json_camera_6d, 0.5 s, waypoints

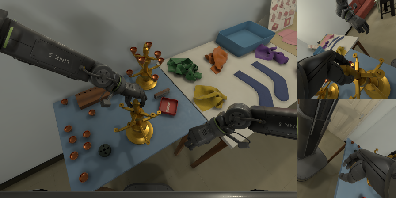R 181 182 543, 0 58 82, -97 21 -15, 20, tips 13 23 105, 20 56 105, 5 56 106, -8 34 55, -18 33 50. L -49 23 553, 0 58 82, -98 16 -12, 25, tips 13 -20 105, 21 -57 106, 5 -58 106, -8 -34 55, -18 -33 50. Base. Head 0 54. Camera 730, 0 -58 -81
{"right": {"position": [0.181, 0.182, 0.543], "rotation": [0.261, 0.789, -0.557, -0.965, 0.213, -0.150], "gripper": 0.020, "thumb": [0.013, 0.023, 0.105], "index": [0.020, 0.056, 0.105], "middle": [0.005, 0.056, 0.106], "ring": [-0.008, 0.034, 0.055], "little": [-0.018, 0.033, 0.050]}, "left": {"position": [-0.049, 0.023, 0.553], "rotation": [0.201, 0.800, -0.565, -0.980, 0.164, -0.116], "gripper": 0.025, "thumb": [0.013, -0.020, 0.105], "index": [0.021, -0.057, 0.106], "middle": [0.005, -0.058, 0.106], "ring": [-0.008, -0.034, 0.055], "little": [-0.018, -0.033, 0.050]}, "base": [0.000, 0.000, 0.000], "head": [0.001, 0.950]}

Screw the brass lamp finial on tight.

{"right": {"position": [0.181, 0.182, 0.543], "rotation": [0.261, 0.788, -0.557, -0.965, 0.213, -0.150], "gripper": 0.021, "thumb": [0.013, 0.023, 0.105], "index": [0.020, 0.056, 0.105], "middle": [0.005, 0.056, 0.105], "ring": [-0.008, 0.034, 0.055], "little": [-0.018, 0.033, 0.050]}, "left": {"position": [-0.048, 0.024, 0.553], "rotation": [-0.137, 0.809, -0.572, -0.991, -0.112, 0.079], "gripper": 0.006, "thumb": [0.015, -0.041, 0.097], "index": [0.018, -0.045, 0.102], "middle": [0.005, -0.047, 0.101], "ring": [-0.008, -0.034, 0.052], "little": [-0.017, -0.033, 0.047]}, "base": [0.000, 0.000, 0.000], "head": [0.003, 0.949]}
